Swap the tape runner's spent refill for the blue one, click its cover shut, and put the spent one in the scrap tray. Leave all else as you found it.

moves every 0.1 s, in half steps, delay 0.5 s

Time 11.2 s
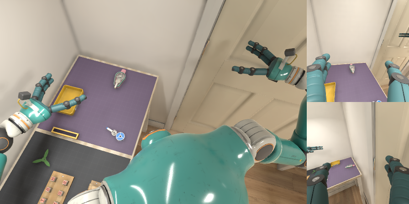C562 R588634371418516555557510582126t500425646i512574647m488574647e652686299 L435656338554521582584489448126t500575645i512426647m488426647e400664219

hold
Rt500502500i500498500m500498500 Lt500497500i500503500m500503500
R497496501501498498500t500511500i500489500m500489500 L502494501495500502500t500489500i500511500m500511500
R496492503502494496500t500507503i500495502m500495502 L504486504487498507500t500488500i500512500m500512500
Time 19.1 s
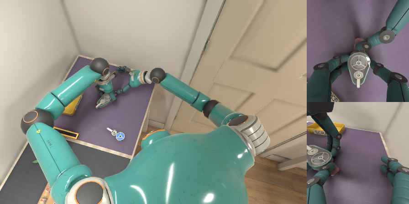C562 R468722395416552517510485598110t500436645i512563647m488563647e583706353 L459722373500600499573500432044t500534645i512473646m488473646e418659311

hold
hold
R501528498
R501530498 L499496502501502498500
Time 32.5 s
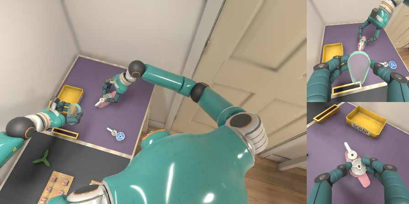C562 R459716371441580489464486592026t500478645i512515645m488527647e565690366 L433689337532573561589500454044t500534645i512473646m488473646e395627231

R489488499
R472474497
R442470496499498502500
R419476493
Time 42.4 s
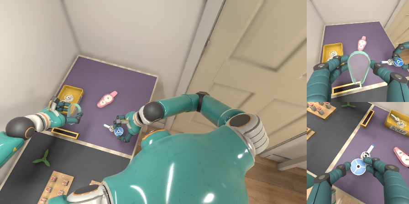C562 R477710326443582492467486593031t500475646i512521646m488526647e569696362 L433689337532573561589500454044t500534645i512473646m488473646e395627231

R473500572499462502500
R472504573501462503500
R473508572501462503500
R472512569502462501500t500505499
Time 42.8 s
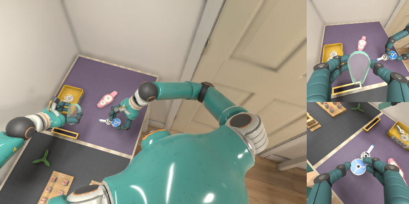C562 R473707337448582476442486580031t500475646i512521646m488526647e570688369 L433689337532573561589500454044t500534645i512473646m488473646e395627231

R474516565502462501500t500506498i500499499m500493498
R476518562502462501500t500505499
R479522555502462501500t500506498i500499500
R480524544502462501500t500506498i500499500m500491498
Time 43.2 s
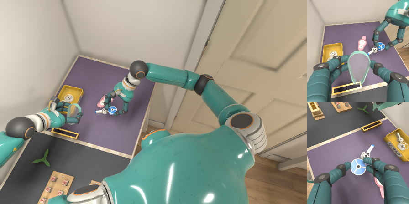C562 R467708352455581462422486561031t500475646i512521646m488526647e564681372 L433689337531573561589500454044t500534645i512473646m488473646e395627231

R483524534502462501500t500508498i500498500
R487522525502464501500m500489497
R495518515502472501500t500509497i500497499
R499512506502482501500
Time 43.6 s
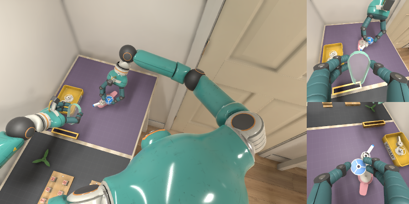C562 R462711365468581451408486537030t500475645i512520645m488526647e550673372 L433689337531573561589500454044t500534645i512473646m488473646e395627231

R501508503500492500500t500506498i500499500
Rt500503500i500503501m500491498
hold
hold
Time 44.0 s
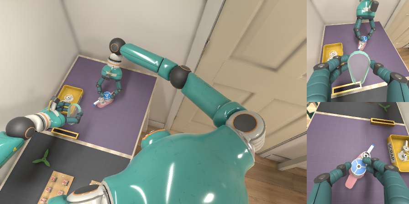C562 R459716372482581444402485511029t500476645i512518645m488526647e533664366 L433689337531573561589500454044t500534645i512473646m488473646e395627231

R500502500m500492498
hold
R500502500500498500500
hold
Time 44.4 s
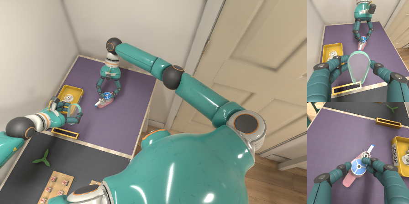C562 R460717372485581443401485505029t500476645i512518645m488526647e531663365 L433689337532573561589500454044t500534645i512473646m488473646e395627231

hold
R501504503
R502508505500502500500
R500508504
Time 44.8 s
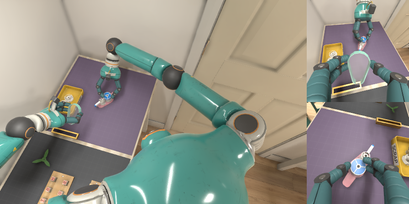C562 R460718372485581443401485505030t500475646i512519645m488526647e530662364 L433689337532573561589500454044t500534645i512473646m488473646e395627231

R499506502
R498506499
R500508500
R500512500
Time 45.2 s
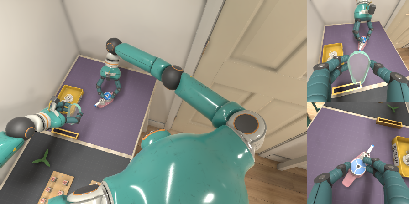C562 R460718373486581443401486504030t500475646i512519645m488526647e530662364 L433689337532573561589500454044t500534645i512473646m488473646e395627231

R500512500
R500512500
R500510500
R500506500
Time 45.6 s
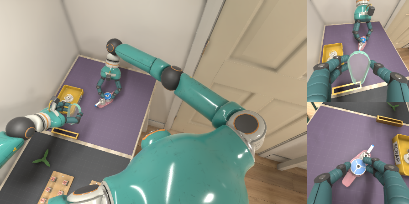C562 R460720373485581443401485505030t500475646i512519645m488526647e529662363 L433689337532573561589500454044t500534645i512473646m488473646e395627231

hold
hold
R500502500t500504499m500495499
Rt500501500m500498500
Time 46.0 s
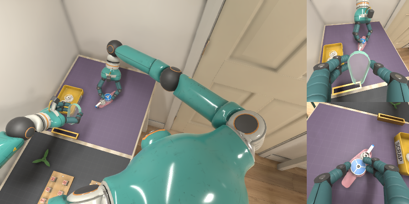C562 R460722373485581443401486505030t500475646i512519645m488526647e528663362 L433689337532573561589500454044t500534645i512473646m488473646e395627231

R500486500t500499500i500501500m500501500
R501468498498500499500t500498500i500502500m500502500
R507462495494500499500t500496500i500504500m500503500 L500498500499500502500
R513466488488498496500t500495500i500505500m500504500 L503496504494502504500
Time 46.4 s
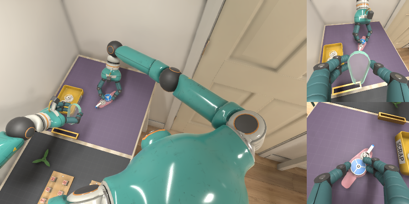C562 R460723373485581443401486505030t500475646i512519645m488526647e528663362 L433689337532573561589500454044t500534645i512473646m488473646e395627231

R529472474487498496500t500489500i500514501m500511500 L511496514486506511500
R540476460487500496500t500487499i500517501m500513499 L517498529479508516500
R557480448485500495500m500509499e589554533 L530512547473510518500
R565476436485500495500i500508500 L542524559472510520500
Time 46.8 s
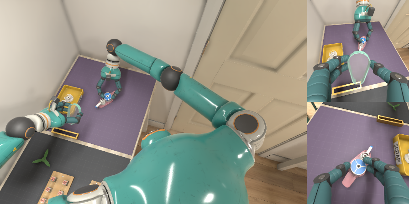C562 R460718372486580442401486505035t500473646i512521645m488528647e530662364 L433689337531573561589500454044t500534645i512473646m488473646e395627231

R571480430485498495500t500498500i500504500 L549538567474510521500
R570480432487498496500 L551546572475508519500
R566486435487498496500e572532507 L552554571476508517500
R563488436487500496500e572518509 L550558570478510518500
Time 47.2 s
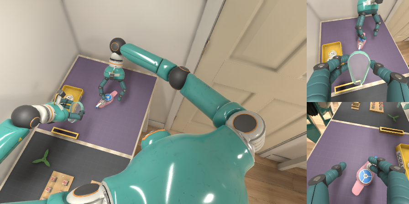C562 R468712364488574434401490506061t500460645i512537647m488540647e542670370 L437689342527584548586502449044t500534645i512473646m488473646e391641245

R560494438487500496500e562520502 L549562567478510518500
R553498444484498496500e550526494 L547562564476510517500
R542502456484498496500 L540560554475510519500
R531504469487500496500 L529550541478510518500
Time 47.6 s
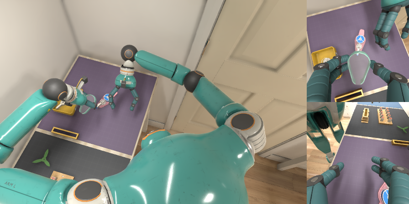C562 R483708349491568428400494507065t500458645i512540647m488541647e560679372 L447699357517594530582503443044t500534645i512473646m488473646e396654278

R518506482488500496500 L517532524482506513500
R508506493492500498500 L509518509487504509500
R502502496496498498500 L504508502
R500502500 L500504500499502502500
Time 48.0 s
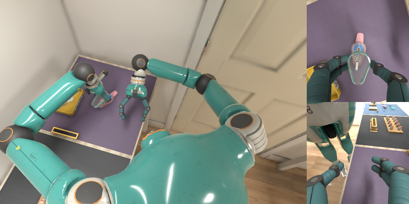C562 R494707337493561421400497507066t500458645i512541647m488541647e571684372 L457712370506599511577503436044t500534645i512473646m488473646e410659302

hold
hold
L500500500
hold
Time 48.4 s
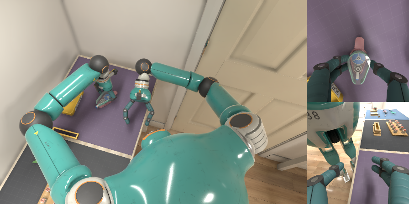C562 R497708335494556417400500507066t500458645i512541647m488541647e573686370 L459717373498600500574501433044t500534645i512473646m488473646e418659310

hold
L501504503
L500506504
L501508503
L500510500
L500512500
L500514500
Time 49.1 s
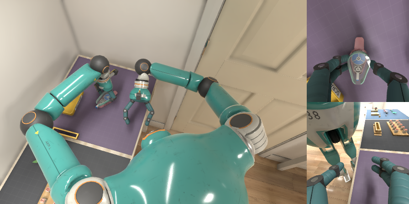C562 R497708335495556418400500506066t500458645i512541647m488541647e573686370 L459717373498600501574502433044t500534645i512473646m488473646e418660310

L502516501
L502518501
L500520500
L500522500
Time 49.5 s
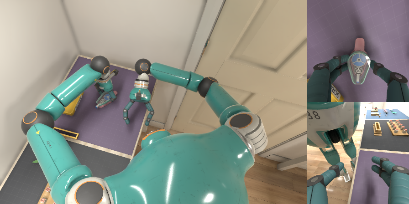C562 R497708335495556418400500506066t500458645i512541647m488541647e573686370 L459719373498600501574502433044t500534645i512473646m488473646e418661310

L499532497
L499538497t500463485i500529489m500530489
L499538497
L499536497
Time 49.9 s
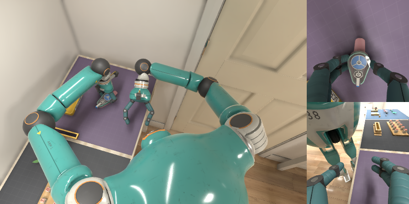C562 R497708335495556418400500506066t500458645i512541647m488541647e573686370 L459722374498600501574502433044t500534645i512473646m488473646e419662310

L499524497
L501510498
L501500498
L501492498
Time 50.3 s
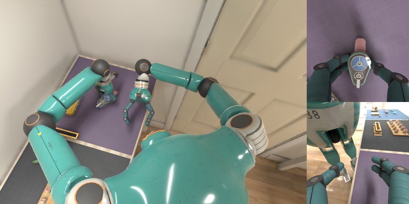C562 R497708334495556418400500506066t500458645i512541647m488541647e573686370 L459723374498600502574503433044t500535644i512474645m488474645e419662310

R500498500 L501490498
hold
L500496500
L500498500
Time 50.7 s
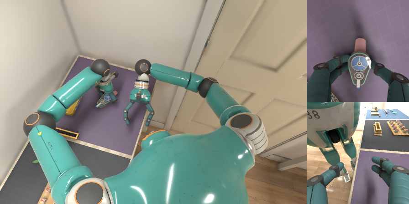C562 R497708335495556417400500506066t500458645i512541647m488541647e573687370 L459723374498600501574502433044t500535644i512474646m488474646e419662310

hold
hold
L500508500t500471492i500522493m500523493
L500512500t500490498i500508498m500508498
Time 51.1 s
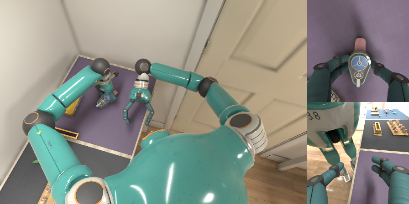C562 R497708335495556418400500506066t500458645i512541647m488541647e573686370 L459722374498600501574502433044t500535644i512474646m488474646e419661310

Lt500501500i500499500m500499500
L500500500t500502500i500498500m500498500
L500488500t500502500i500497500m500497500
L501472498t500503500i500496500m500496500
L505456498t500511501i500484500m500484500
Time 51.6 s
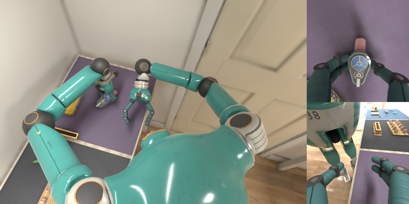C562 R497708335495556418400500506066t500458645i512541647m488541647e573686370 L459722374498600501574502433045t500535644i512474646m488474646e419662310

L513448497t500509501i500486500m500486500
L525438495t500504501i500490500
L536436491t500499500
L534454490t500498500
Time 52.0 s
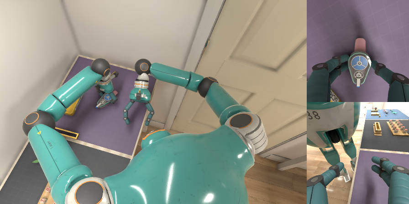C562 R497708335495556418400500506066t500458645i512541647m488541647e573686370 L459721374498600501574502433051t500539644i512471646m488471646e418660310

L526476493
L515492496
hold
L500502500
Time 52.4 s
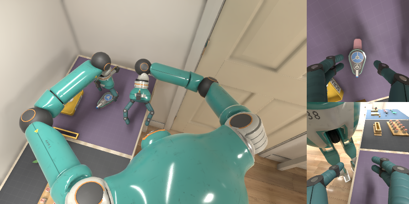C562 R497708335495556418400500506066t500458645i512541647m488541647e573686370 L463709373498600501574502433073t500547645i512457646m488457646e419654312

hold
hold
hold
hold
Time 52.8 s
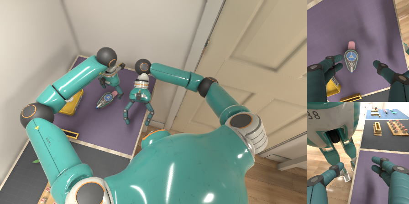C562 R497708335495556418400500506066t500458645i512541647m488541647e573686370 L468704371498600501574502433072t500545645i512457646m488456646e420653314

hold
hold
hold
hold
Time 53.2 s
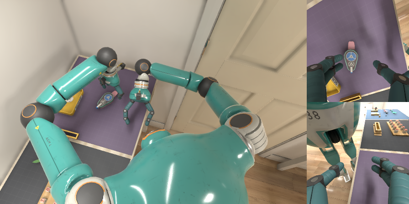C562 R497708335495556418400500506066t500458645i512541647m488541647e573686370 L467704371498600501574502433072t500545645i512457646m488456646e420653314

hold
hold
hold
hold
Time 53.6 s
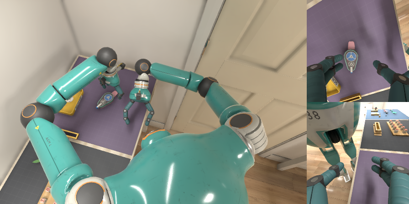C562 R497708335495556418400500506066t500458645i512541647m488541647e573686370 L467704371498600501574502433072t500545645i512457646m488456646e420653314

done
